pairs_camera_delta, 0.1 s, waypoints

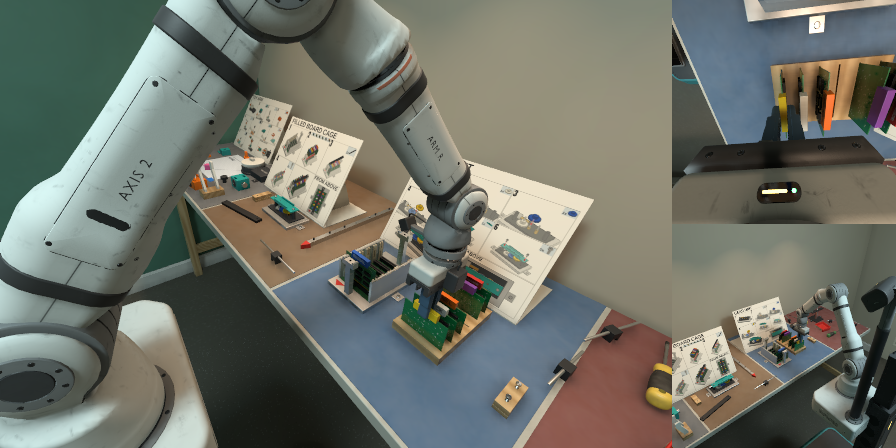R 173 161 582, -6 87 49, 78 -26 57, 9. Base. Camera 517, 3 -86 -51

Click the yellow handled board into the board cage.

position x=+2 y=-37 z=-21 rotation rx=+0.1 ry=+0.0 rz=-0.1 grip=-9 | base forward=+0 left=+0 turn_left=-0.1
